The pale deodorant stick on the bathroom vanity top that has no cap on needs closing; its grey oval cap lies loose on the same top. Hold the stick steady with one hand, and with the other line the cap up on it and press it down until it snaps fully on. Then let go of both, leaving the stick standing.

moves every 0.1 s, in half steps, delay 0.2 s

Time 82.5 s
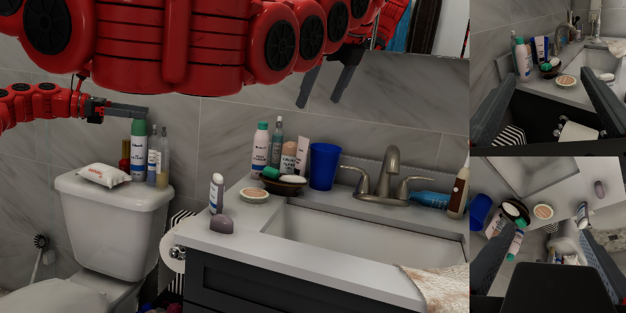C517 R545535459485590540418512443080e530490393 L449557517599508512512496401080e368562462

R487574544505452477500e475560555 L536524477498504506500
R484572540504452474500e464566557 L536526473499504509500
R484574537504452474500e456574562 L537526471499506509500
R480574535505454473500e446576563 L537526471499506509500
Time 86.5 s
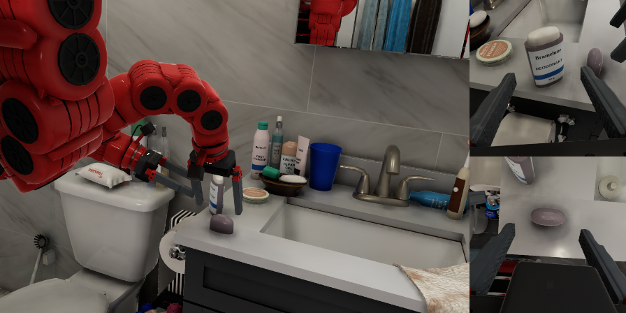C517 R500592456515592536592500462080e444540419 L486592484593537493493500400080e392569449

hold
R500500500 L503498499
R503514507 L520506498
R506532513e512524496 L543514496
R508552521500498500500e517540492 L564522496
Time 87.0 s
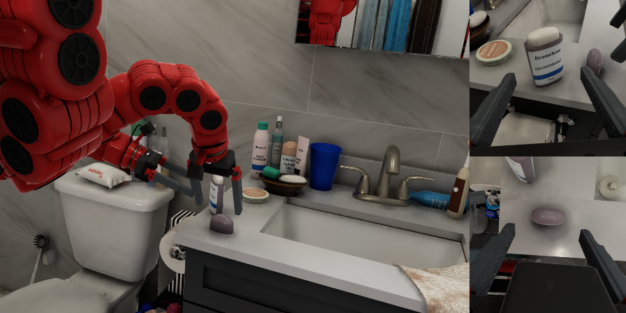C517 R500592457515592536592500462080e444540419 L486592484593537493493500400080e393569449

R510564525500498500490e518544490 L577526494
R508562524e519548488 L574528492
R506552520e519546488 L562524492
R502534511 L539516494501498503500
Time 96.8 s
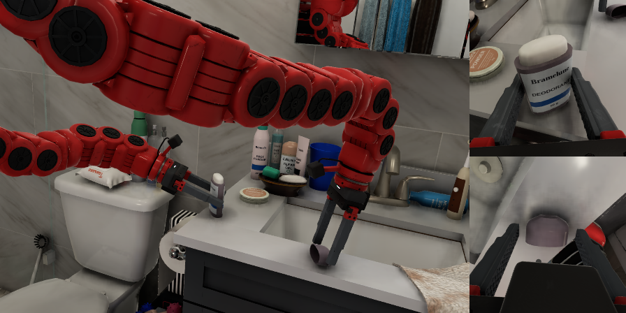C517 R553604435479598496515500401070e534520405 L502598483593537493493500400053e405567450

R497500498500500500460
R497500498500500500460
R496498500500500500460
R496498500500500500490
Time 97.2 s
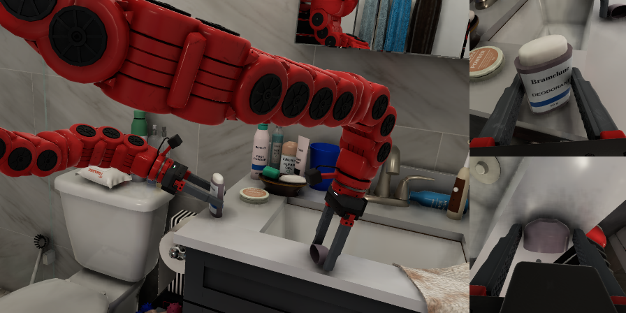C517 R553606435479598497514500401056e534521404 L502598483592537493493500400053e405567450

R496498500500500500490
R497498501500500500490e494512506
Re487524506
Re483534508
Re479540510
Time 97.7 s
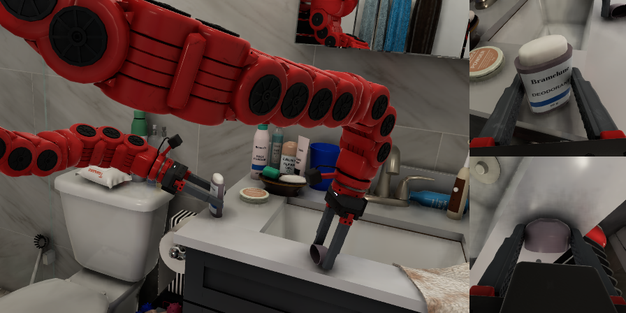C517 R553606435479598497514500401054e533522405 L502598483592538493493500400053e405567450

Re478538512
Re480536516
Re482534517
hold
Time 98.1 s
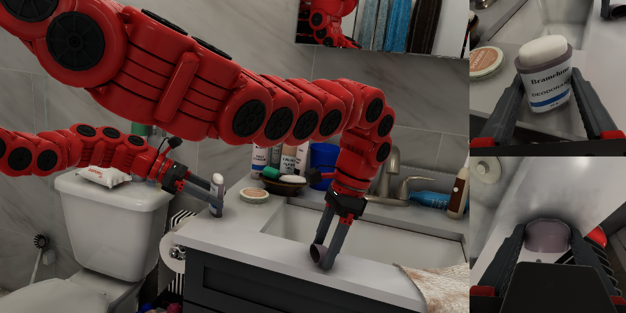C517 R553606436479598497514500401054e530528406 L502598483592537493493500400053e405567450

Re486524515
hold
R497498498e490520512
R497498498501500498500e491522511
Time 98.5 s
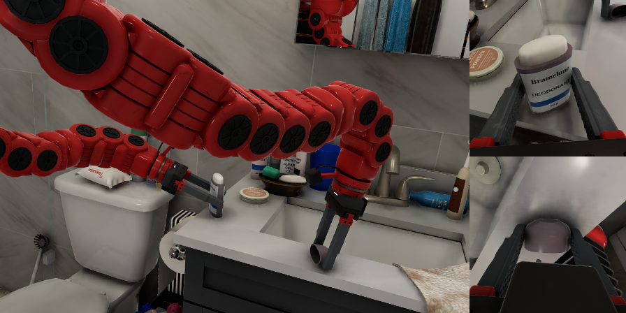C517 R553606435479598497514500401054e528532408 L502598483592538493493500400053e405567450

R499490497503498492500e474522507
R500476500506496483500e454514506
R501464506512492470500e419514515
R500458507517490461500e388514524 Le502498501
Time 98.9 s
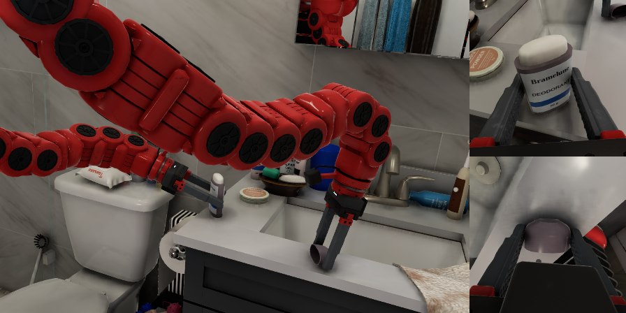C517 R553605435482598498515501401054e524536409 L502598483592538493493500400053e405567450

R495458508521490456500e366514536 Le505498503
R490462505520492453500e354514540 Le501496506
R483472501520492453500 Le503498502
R478482501519490451500
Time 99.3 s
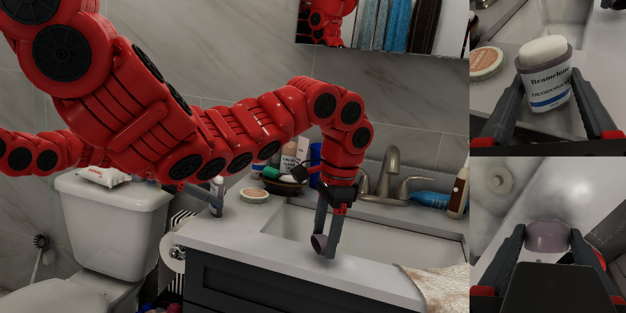C517 R553600438503600508522507403054e506538414 L502598483593537493493500400053e405567450

R474490500519490451500
R473496502518490450500e355542505
R470498502518490450500e363554489 L498498499
R472498503518488450500e368556476
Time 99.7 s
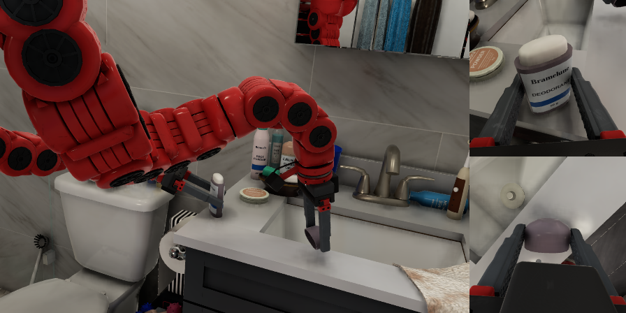C517 R550597438527594520529512405054e483542417 L502598483592537493493500400053e405567450

R475492506519488448500
R474494507519488448500e374552456
R471494508520488446500e381562441
R472492511521490447500e386564433
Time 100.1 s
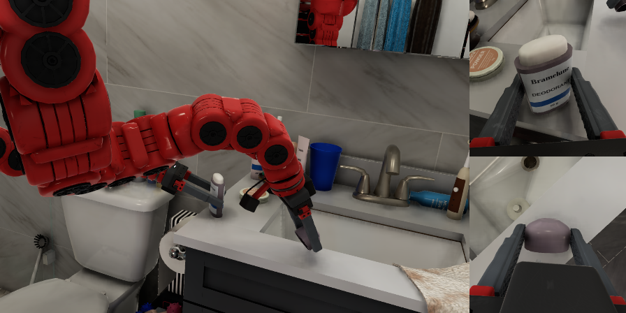C517 R546597439547582531538513408054e464550413 L502598483593537493493500400053e405567450

R469490511521488447500
R468488510523488448500
R468490510523488448500
R468492510523488448500
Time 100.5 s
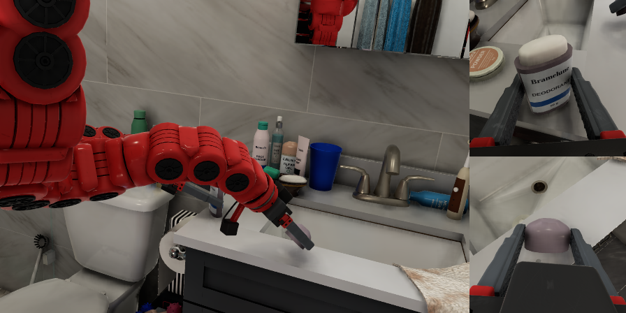C517 R542597440565563542547511412054e448559403 L502598483593537493493500400053e405567450

R468498510523488448500
R469502509523488448500
R470512507524488451500
R472518506524488451500
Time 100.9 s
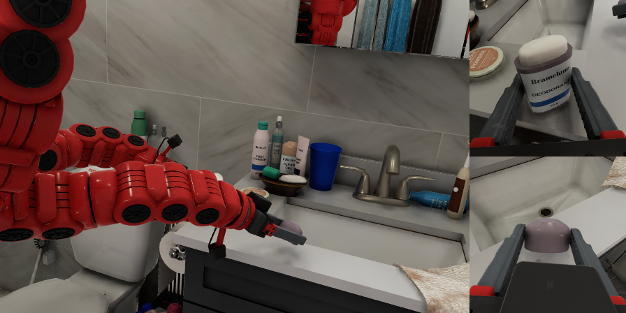C517 R537596442576539552555507416054e439571388 L502598483593537493493500400053e405567450

R481524500522490455500
R488528497517490461500
R494524494513494473500
hold
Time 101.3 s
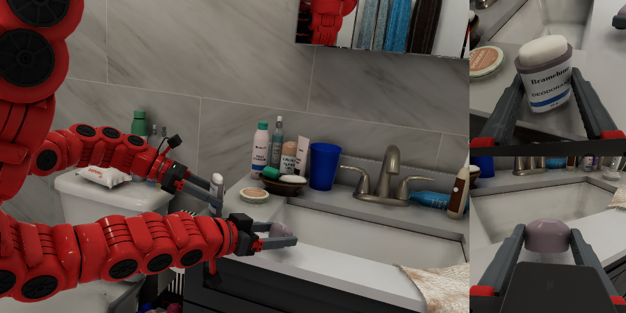C517 R534599443579513560561502421054e440583372 L502598483592537493493500400053e405567450

hold
hold
R498498499
hold
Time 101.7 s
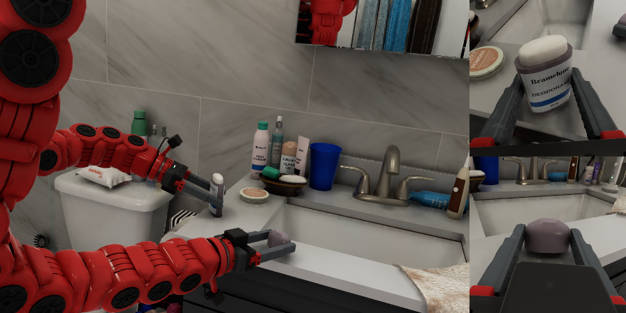C517 R534601443578507562562500421054e443586368 L502598483592538493493500400053e405567450

hold
R498502499
R498508499
R498512499
R498512499
R498508499
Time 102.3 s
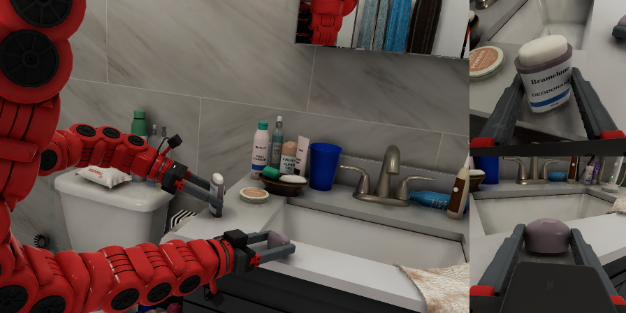C517 R534602443578506562562500421054e443586368 L502598483592537493493500400053e405567450

R498506499500500500522
hold
hold
hold
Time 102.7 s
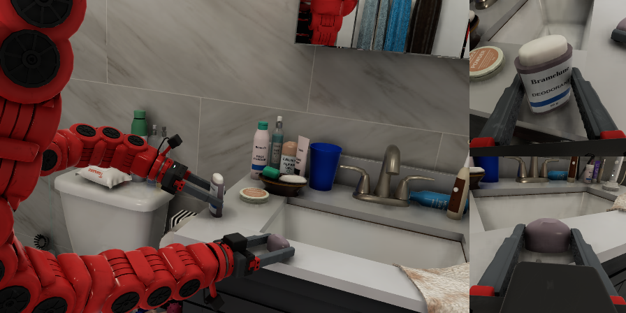C517 R533603443578506562562500421062e443587368 L502598483592537493493500400053e405567450

hold
R500496500492498509500
R500492500483498520500
R498492499474498531500
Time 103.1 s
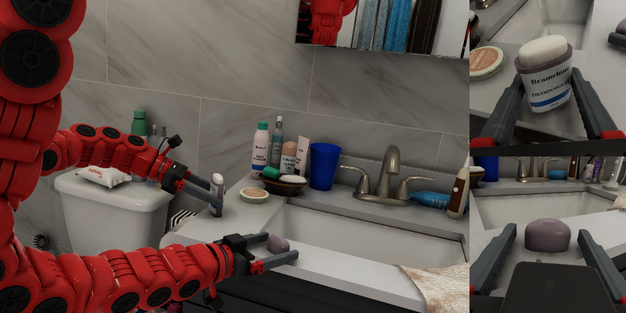C517 R533604443578507562562500421076e443587368 L502598483592537493493500400053e405567450

R499492497469498537500
R499496494467498541500
R497500493467498541500
R498502492467498541500
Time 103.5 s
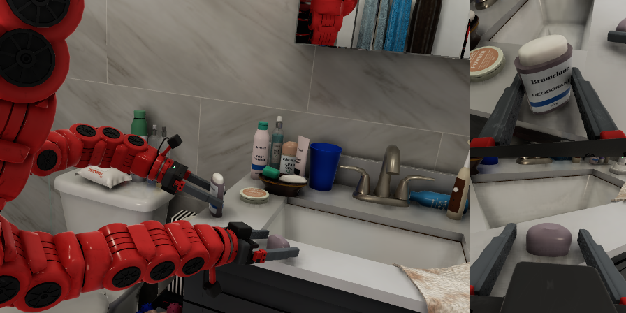C517 R533603444575526560563499422076e441583373 L502598483593537493493500400053e405567450

R498504492467498541500
R497506493466498542500
R497504493466498542500
R494504494466498542500
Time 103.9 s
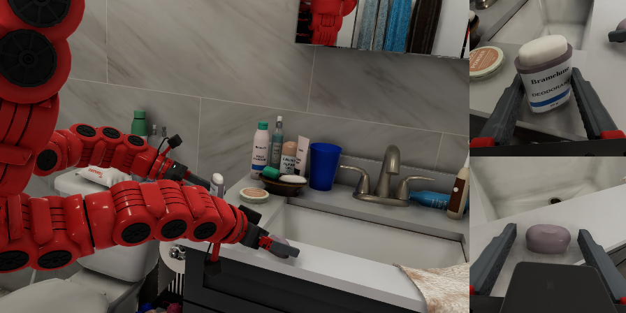C517 R533603443565554553564499423076e443572387 L502598483593537493493500400053e405567450

R495504492466500542500
R496502495466500542500
R494504494466500542500
R496500495466498542500
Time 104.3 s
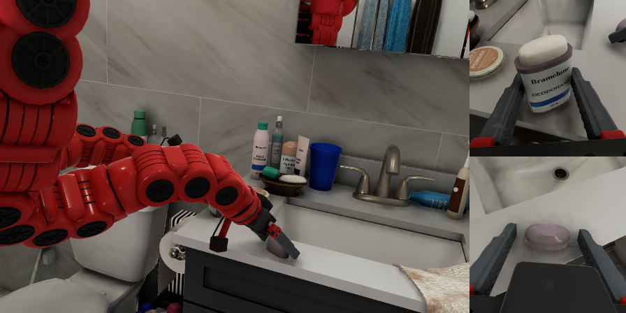C517 R533605442551575542564500424076e452566397 L502598483592537493493500400053e405567450

R495502492467498541500
R497498493472498532500
hold
hold
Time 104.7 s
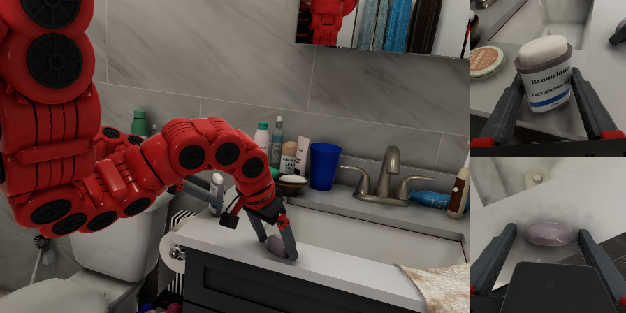C517 R532605442534590529565500424076e466561406 L502598483592537493493500400053e405567450

R498498499498500503460
R497498498499500502460
R498498499500500500460
R498498499500500500460
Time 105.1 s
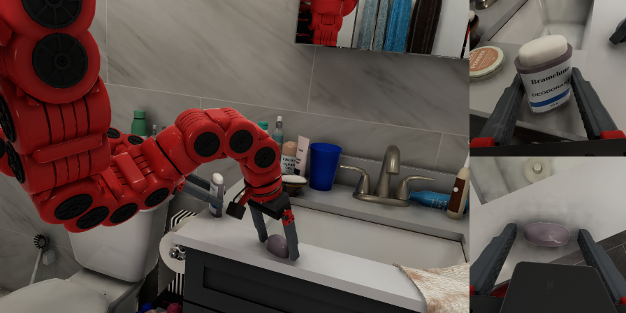C517 R532605442530592525565500424069e469559408 L502598483592537493493500400053e405567450

R498498499500500500490
R498498499500500500490
R498498499500500500490
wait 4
R489476510e486476526
R481450523500502500500e473452547
R468418539500510500500e456422574
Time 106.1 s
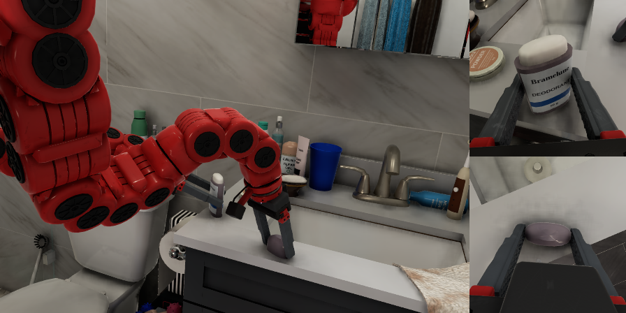C517 R532605442530592525565500424054e468559408 L502598483592537493493500400053e405567450

R457396549500518500500e444398588
R448384560499524502500e434380593
R440380569499528502500e433382588
R428394580499528502500e434402574
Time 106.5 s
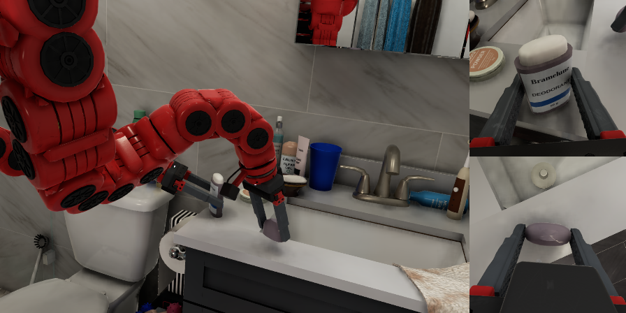C517 R528594447531592524561500421054e461546420 L502598483592537493493500400053e405567450

R421412592497530501500e437428562
R412440603498530499500e439452551
R408464608500530500500
R406482611500528500500
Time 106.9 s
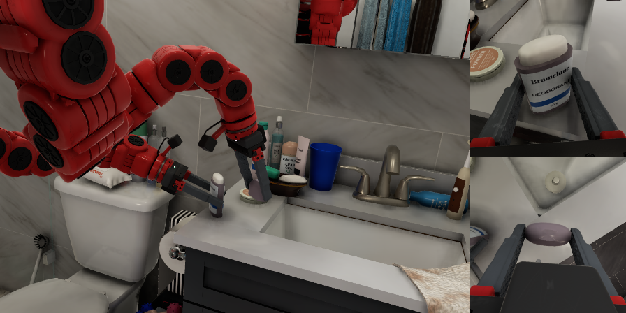C517 R517578460533592518548500412054e451533431 L502598483593537493493500400053e405567450

R409494606502526501500
R427510586502520501500
R446522563
R467524534
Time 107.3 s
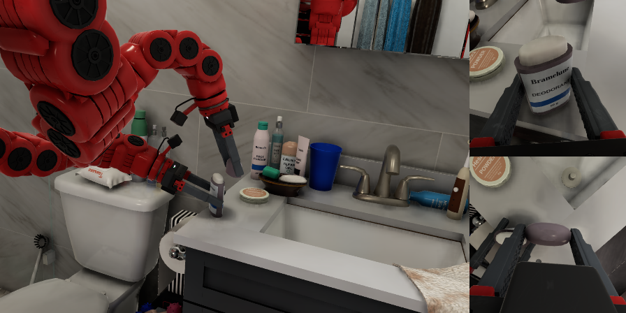C517 R504575477536592512535498406054e446530437 L502598483593537493493500400053e405568450

hold
R492508505
hold
hold
